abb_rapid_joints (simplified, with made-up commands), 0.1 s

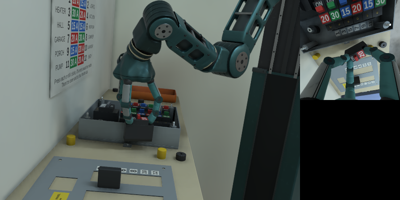R joints -1 22 93 -42 -107 -110, 495 -61 89, -1 1 -100, -9 100 1, 27, tips 0 -9 152, 41 24 154, -8 4 153. Torso joints 763. Base. Camera 901 513 300, -61 -76 -23, -79 60 10
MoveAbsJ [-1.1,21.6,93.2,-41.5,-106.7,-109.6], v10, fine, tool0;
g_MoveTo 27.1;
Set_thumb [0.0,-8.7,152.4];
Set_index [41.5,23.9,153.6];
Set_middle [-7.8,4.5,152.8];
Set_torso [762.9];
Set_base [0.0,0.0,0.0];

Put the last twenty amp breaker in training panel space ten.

MoveAbsJ [-1.9,19.6,103.7,-44.0,-108.9,-110.1], v500, fine, tool0;
g_MoveTo 12.4;
Set_thumb [0.0,-4.6,150.7];
Set_index [23.4,13.5,150.3];
Set_middle [-3.1,1.7,150.7];
